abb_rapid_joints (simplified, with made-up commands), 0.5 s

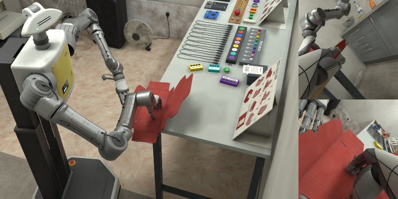R joints 53 20 -76 102 44 -51 5, 518 147 839, 14 1 -99, 8 100 2, 66, tips 12 11 134, 24 92 135, 6 93 135, -11 95 131. L joints -7 76 -46 130 103 -8 -65, 323 250 786, 18 -36 -91, -41 82 -41, 39, tips 30 -105 101, 29 -155 104, 5 -166 110, -17 -152 110. Torso joints 774. Base. Camera 742 -1289 2240, -13 73 -67, 99 13 -4
T_ROB_R: MoveAbsJ [52.8,20.3,-75.9,101.9,43.6,-51.5,4.8], v10, fine, tool0;
T_ROB_R: g_MoveTo 65.6;
T_ROB_R: Set_thumb [12.1,10.7,133.9];
T_ROB_R: Set_index [24.1,92.4,135.2];
T_ROB_R: Set_middle [6.4,92.6,135.2];
T_ROB_R: Set_ring [-11.4,94.7,131.2];
T_ROB_L: MoveAbsJ [-6.7,76.0,-46.0,130.4,102.5,-7.7,-65.2], v10, fine, tool0;
T_ROB_L: g_MoveTo 39.3;
T_ROB_L: Set_thumb [30.4,-104.6,101.2];
T_ROB_L: Set_index [29.0,-154.6,104.2];
T_ROB_L: Set_middle [4.7,-165.6,110.4];
T_ROB_L: Set_ring [-17.2,-152.4,109.5];
Set_torso [773.5];
Set_base [0.0,0.0,0.0];

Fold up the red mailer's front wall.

T_ROB_R: MoveAbsJ [52.3,20.2,-76.2,101.0,43.7,-50.7,4.2], v10, fine, tool0;
T_ROB_R: g_MoveTo 67.4;
T_ROB_R: Set_thumb [11.5,10.1,133.9];
T_ROB_R: Set_index [25.2,93.2,135.3];
T_ROB_R: Set_middle [6.4,93.3,135.2];
T_ROB_R: Set_ring [-11.4,94.5,131.2];
T_ROB_L: MoveAbsJ [-9.0,71.2,-35.8,135.4,60.9,-26.3,-21.4], v150, fine, tool0;
T_ROB_L: Set_thumb [30.2,-104.8,101.4];
T_ROB_L: Set_middle [4.7,-165.7,110.3];
T_ROB_L: Set_ring [-20.1,-160.0,100.8];
